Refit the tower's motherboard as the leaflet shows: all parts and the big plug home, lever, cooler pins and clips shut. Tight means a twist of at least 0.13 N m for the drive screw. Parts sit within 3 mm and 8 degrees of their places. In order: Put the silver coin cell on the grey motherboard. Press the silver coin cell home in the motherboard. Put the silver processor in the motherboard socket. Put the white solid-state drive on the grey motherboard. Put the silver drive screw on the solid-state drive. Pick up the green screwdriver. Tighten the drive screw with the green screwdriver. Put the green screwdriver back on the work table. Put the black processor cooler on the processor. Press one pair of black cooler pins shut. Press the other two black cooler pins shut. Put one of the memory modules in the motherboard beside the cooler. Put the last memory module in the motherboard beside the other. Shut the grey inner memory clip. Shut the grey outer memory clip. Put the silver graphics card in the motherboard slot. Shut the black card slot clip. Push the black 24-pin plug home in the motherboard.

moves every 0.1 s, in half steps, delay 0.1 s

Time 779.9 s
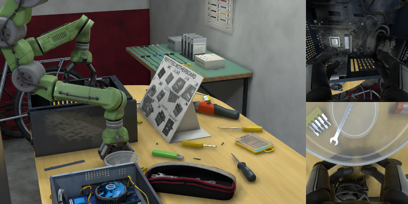C520 R463690611500600500404501472016t518484630i518516630m482516631r482484630e389606619 L418642716487599496405486472093t518554647i518446647m482446646r482554647e355597693

hold
hold
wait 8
R498470500
R498446500
R498458498
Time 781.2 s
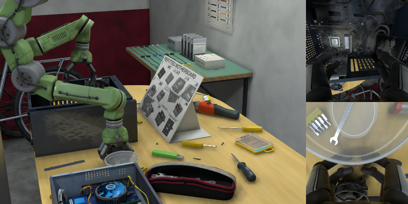C520 R463688611501600500404501472016t518484630i518516630m482516631r482484630e388606619 L418642716487599496405486472093t518554647i518446647m482446646r482554647e355597693

hold
hold
hold
hold
hold
